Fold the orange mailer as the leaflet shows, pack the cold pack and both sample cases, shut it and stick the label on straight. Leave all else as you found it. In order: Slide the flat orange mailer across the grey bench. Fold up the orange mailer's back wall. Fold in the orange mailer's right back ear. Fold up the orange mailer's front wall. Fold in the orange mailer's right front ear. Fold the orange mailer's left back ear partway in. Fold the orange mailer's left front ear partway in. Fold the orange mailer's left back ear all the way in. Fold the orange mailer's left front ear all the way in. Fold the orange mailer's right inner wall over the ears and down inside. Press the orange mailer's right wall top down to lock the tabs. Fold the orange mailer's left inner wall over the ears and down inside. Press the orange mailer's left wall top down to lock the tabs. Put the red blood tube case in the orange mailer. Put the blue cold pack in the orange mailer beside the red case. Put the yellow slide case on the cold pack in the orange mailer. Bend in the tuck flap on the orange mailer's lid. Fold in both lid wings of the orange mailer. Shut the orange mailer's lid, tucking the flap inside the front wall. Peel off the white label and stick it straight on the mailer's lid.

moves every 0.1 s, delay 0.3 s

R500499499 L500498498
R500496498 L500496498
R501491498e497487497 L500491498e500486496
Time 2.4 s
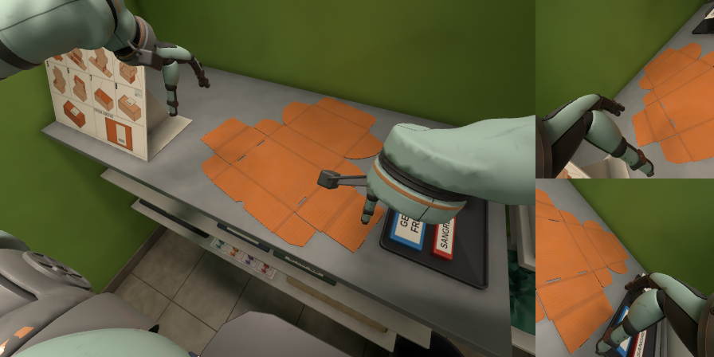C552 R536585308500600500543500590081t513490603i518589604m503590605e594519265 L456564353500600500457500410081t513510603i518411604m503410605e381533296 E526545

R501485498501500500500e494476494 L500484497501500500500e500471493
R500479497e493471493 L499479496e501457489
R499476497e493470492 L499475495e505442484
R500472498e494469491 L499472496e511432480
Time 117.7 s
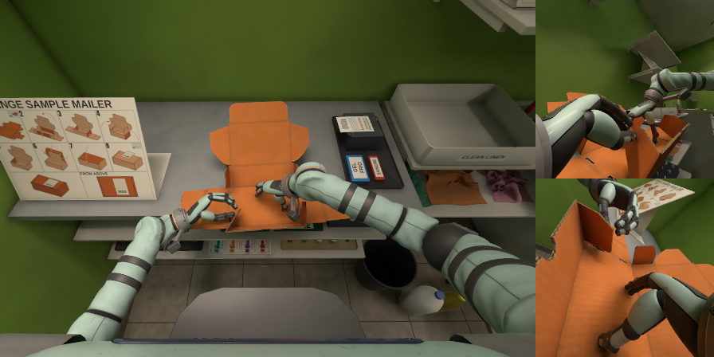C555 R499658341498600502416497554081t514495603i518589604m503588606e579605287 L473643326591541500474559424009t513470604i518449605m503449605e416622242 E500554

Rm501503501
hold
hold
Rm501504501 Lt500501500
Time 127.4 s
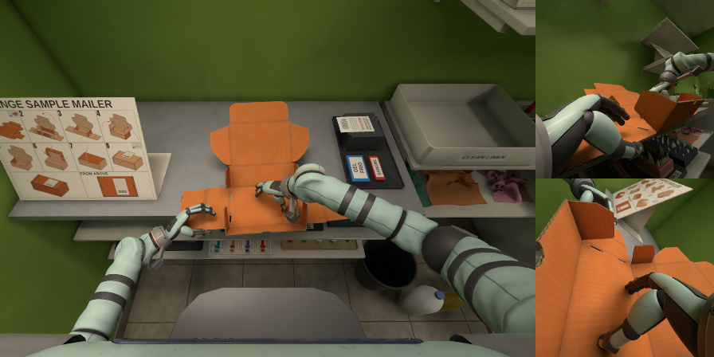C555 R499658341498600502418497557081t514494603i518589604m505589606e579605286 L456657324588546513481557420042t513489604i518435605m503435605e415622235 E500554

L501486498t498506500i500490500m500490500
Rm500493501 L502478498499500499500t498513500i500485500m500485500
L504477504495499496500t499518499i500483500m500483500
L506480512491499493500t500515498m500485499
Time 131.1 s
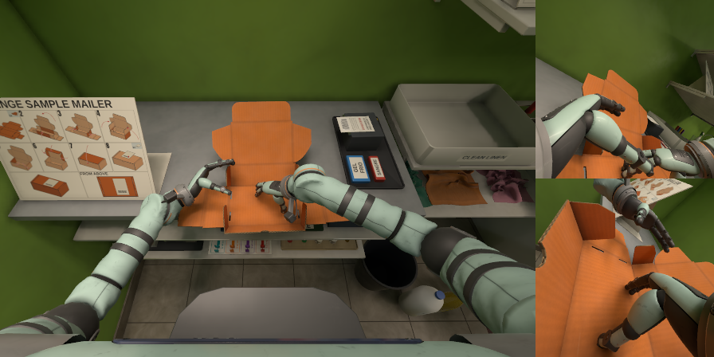C555 R499658340498600501419498559081t514494603i518589604m503590605e579606286 L470635348600504501500508400081t513510603i518412605m503411606e413619256 E500554

hold
hold
hold
hold
hold
Rm500493502
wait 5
L499503499493498500500
L498506498486496499500
L498507499485497499500
L499506500486499500500
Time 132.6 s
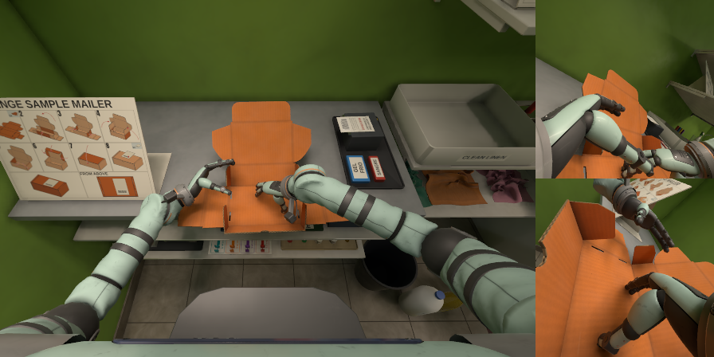C555 R499658340498600502419497559081t514494602i518589604m504590605e579606285 L470635348600504501501507400081t513510603i518412605m503411606e412619256 E500554

L501503496
Rt499500500 L501501490499500500500
L501501487m497500500
L502501487500500500500m497501500
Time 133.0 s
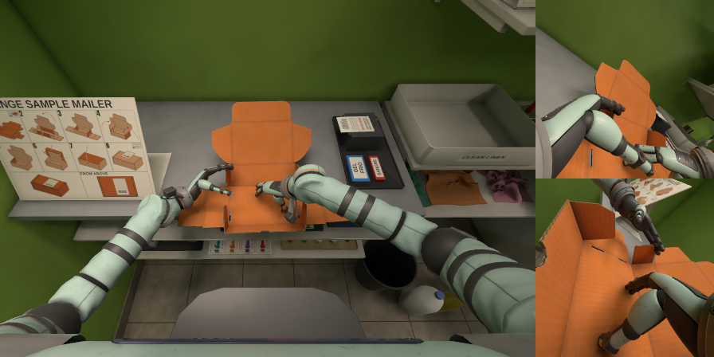C555 R499658341498600502419497559081t514494602i518589604m504590605e579606286 L469637348600503504504487401081t513510603i518412605m506410605e406616256 E500554

L501501487499500500500m496501500
L501502488497500500500t500501500
L501502488496500500500m495500500
Rm500492501 L501503488495500499500
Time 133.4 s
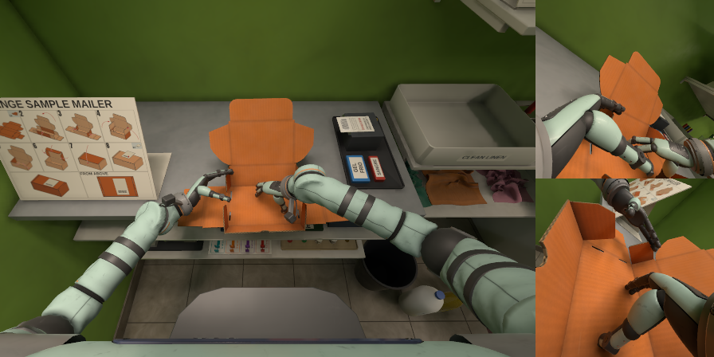C555 R499658341498600502419497559081t514494602i518589604m503590605e579606286 L470637342600504504505488401081t513510603i518412605m507410605e405617251 E500554

L501503489494501499500m494499499
L501504490493500500500m494498499
L501504491492500500500m494497499
L501504493493500500500m493495499
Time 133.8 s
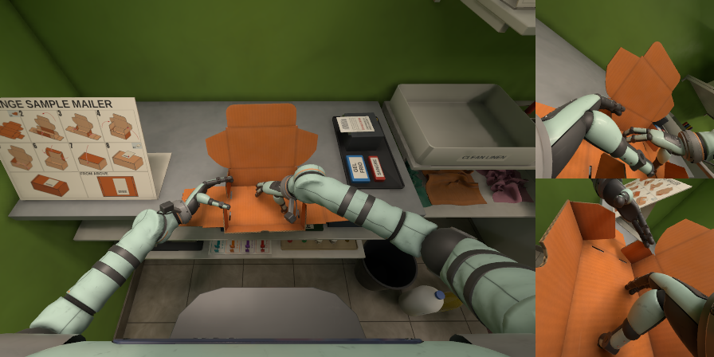C555 R499658341498600502419498559081t514494602i518589604m503590605e579606286 L470638337600503504505483402081t513511603i518412605m506412606e403616247 E500554

L501506496501501500500
L501508498510501500500m494493499
R503507500 L500509499514501500500
Rm500491502 L500509499513500500500m495492498
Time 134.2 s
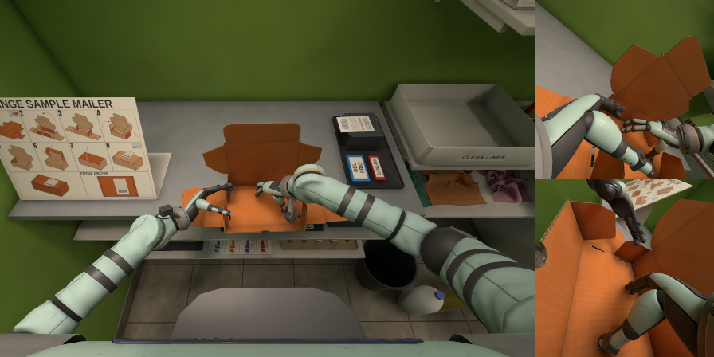C555 R499658341499600501419498559081t514494602i518589604m503590605e579606286 L470639333600504504505476403081t513511603i518412605m503415606e398614245 E500554

L501508500510500500500m495492498
L500506501506500500500t499497501i500501501m498497499
Rt500500501m501491503 L500504503503500500500t498491503i500506502m500501500
L500503504t497482504i500512503m500505500
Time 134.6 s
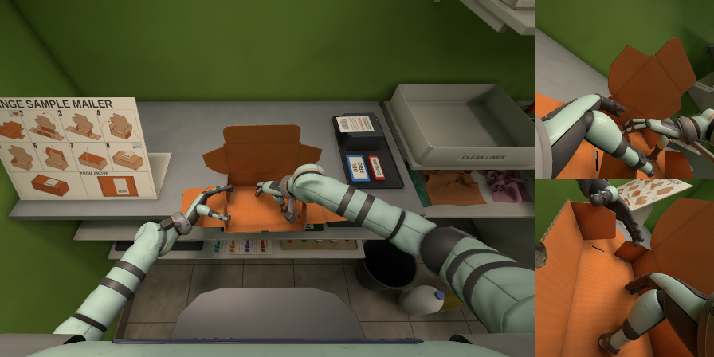C555 R499658341499600501419498559081t513495602i518589604m503590605e579606286 L470642332600503504504497400081t514511603i518412605m503413606e409620240 E500554

L500503505t496472503i499518503m500509500
Rm501491502 L500502504t496473501i499517501m499510499
R503508500498500498500 L500502503t495479500i500513500m499507500
L500501503t496487497i500509498m499506499
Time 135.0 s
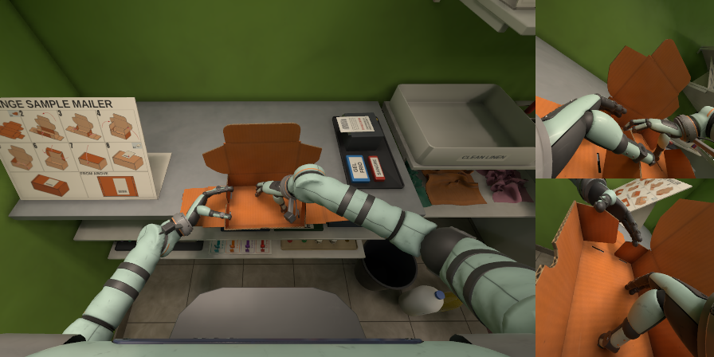C555 R499658341498600502419498559081t514495603i518589604m503590605e579606286 L470643332600503504504501400069t519500606i518420607m505416606e413621240 E500554

L500501503t496493496i500505498m499506499
L501501503t496501497i500499498m499503499
L501501503t497509499i500494499m499500500
L500501503t496509501i500498500m499505501
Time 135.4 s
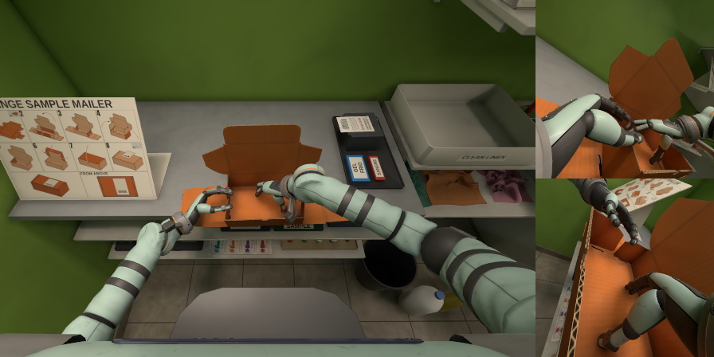C555 R499658341498600502419498559081t514494603i518589604m504590605e579606286 L470643333600503504504501400030t517475606i517438607m505426605e413621241 E500554

L500501504t496515501i501495500m499501501
L500501504t495510500i501499500m499503500
L500501503501500500500t494514500i500494500m498497500
L500502503t494508499i500500499m498499500
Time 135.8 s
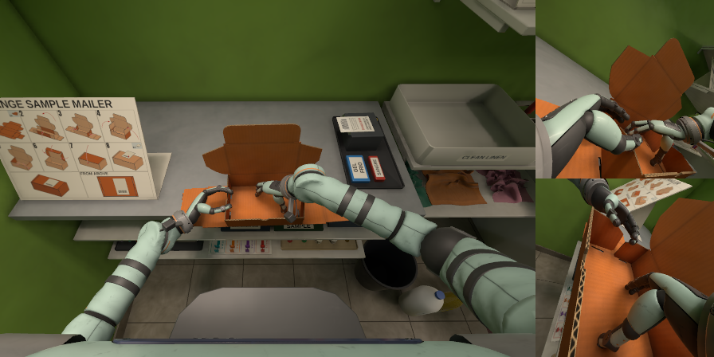C555 R499658341498600502419498559081t514495603i518589604m504590605e579606286 L470643334600503504504501400034t517480604i517435606m505432605e413621241 E500554

L500502503501500500500t493507499i500499500m498498500
L500503503502500501500t494499499i500503500m498500500
Rm500491501 L500503504502500501500t496494500i500503500m499501500
L500504504502500500500t497483498i500510499m499504499
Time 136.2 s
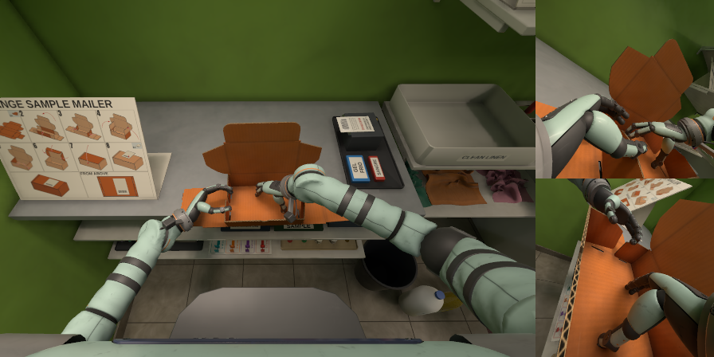C555 R499658341498600502419498559081t514495603i518589604m504590605e579606286 L470643335600503504504502400045t517490605i518432605m504434605e414621243 E500554

L500504504504500500500t498474494i500516497m499507498
R503506500 L500503505505500500500t498474492i499517496m499507498
R503497499 L500503505506500500500t498481493i499514496m499507499
R503484500 L501503504507501500500t498493499i500506499m499502501
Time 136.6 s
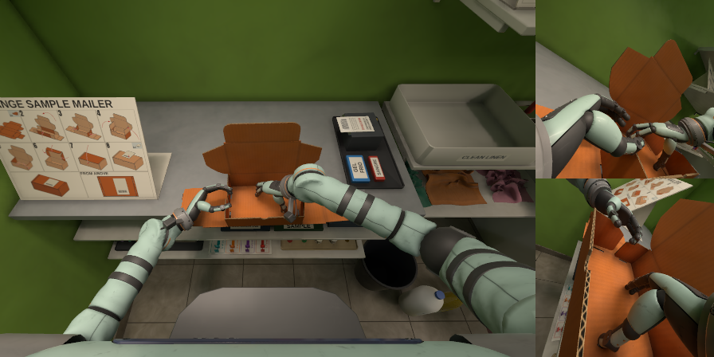C555 R499658341499600501419498559081t514495603i518589604m503590605e579606286 L469643336600503504504506400028t517480604i518439605m504441604e415622244 E500554

R501467501t499497501m500497501 L503502503t498505503i500499501m499498502
R501458500t499496500m500506499 L505501501t498510504i500496502m499495502
R507459498497498500500t499496500m500507499 L505501500t498512504i500495502m499494502
R514464497493497501500m500506499 L505501500t498511504i500494502m499494502
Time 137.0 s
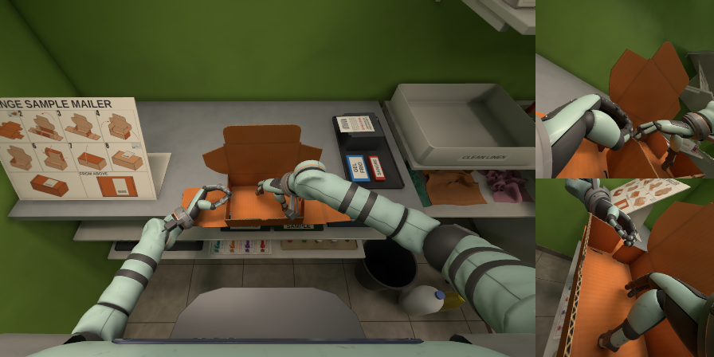C555 R500653340500600500419500559079t514494603i518589604m503582606e579605286 L469644337600503504503515401000t515460598i517451602m504449602e418622245 E500554

R524474496489494502500 Lt497511503m499494502
R532482495485492503500e524481503 Lt497510503i500496501
R536487495484491503500 Lt496509502m499495501
R537488494484491503500 L500502500t496509502m499495501
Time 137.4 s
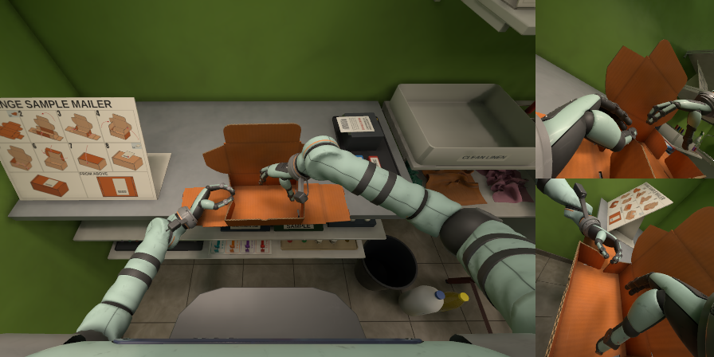C555 R504637339499600493417503556081t513490603i518589604m503589605e585598291 L471644337600503504503515401009t516468602i517446605m504447604e420623246 E500554

R535491492486493504500 Li501498500m499495501
R533495490490495505500
R531501487495497505500 Lt495507501m499495501
R529506484500500506500
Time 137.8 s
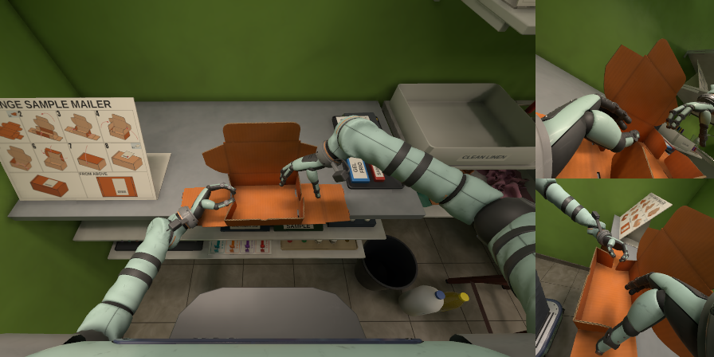C555 R520631336497596471410510543081t513490603i518589604m503589605e595589292 L472644337600503504503515401016t517472603i517443605m504446604e419623246 E500554

R526512480506504507500
R524517478510507508500
R522519477512508509500e518519441
R522520476514508509500 Lt495507501
